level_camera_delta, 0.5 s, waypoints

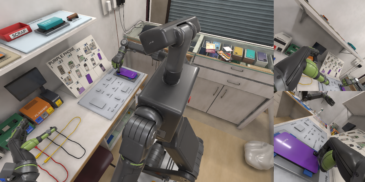R -162 738 884, -15 95 -27, -43 -31 -85, 0, tips 21 44 80, 18 45 124, 6 43 74, -10 40 66, -22 39 60. L -370 464 243, 19 17 97, 97 11 -21, 96, tips 15 12 123, 21 -106 124, 4 -106 125, -13 -107 122, -28 -104 102. Base. Camera 773, -1 75 66, 100 1 0

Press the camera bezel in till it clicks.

R502516499501500499500t500501500i499504501m500501500r500500501l500500501 L500500500500500500500t500500500 B500500500
